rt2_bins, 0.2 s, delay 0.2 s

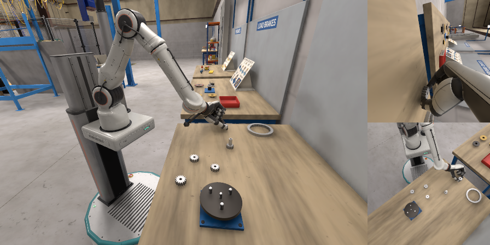R 570 347 18, 67 35 -66, -48 88 -2, 17, tips 22 39 176, 21 94 178, 10 62 92, -14 58 82, -30 59 74. Base. Camera 832 -486 470, -49 75 -45, 85 52 -5

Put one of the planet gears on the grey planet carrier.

0 136 103 143 128 128 112 248 128 122 130 127 134 130 128 128 128 128 129 127 127 128 127 128 128 128
